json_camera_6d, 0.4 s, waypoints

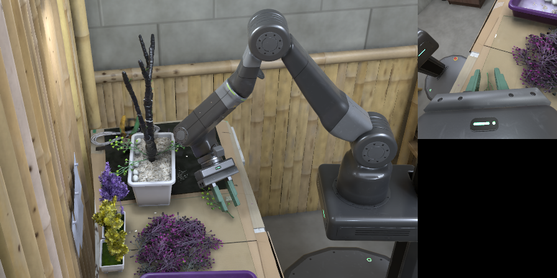R 59 184 1646, 39 92 -10, -85 32 -43, 32. Base. Camera 1906, 0 -81 -59
{"arm": {"position": [0.059, 0.184, 1.646], "rotation": [0.359, -0.250, -0.899, -0.848, 0.317, -0.426], "gripper": 0.032}, "base": [0.000, 0.000, 0.000]}

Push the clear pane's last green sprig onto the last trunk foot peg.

{"arm": {"position": [0.059, 0.186, 1.648], "rotation": [0.364, -0.247, -0.898, -0.848, 0.312, -0.430], "gripper": 0.015}, "base": [0.000, 0.000, 0.000]}
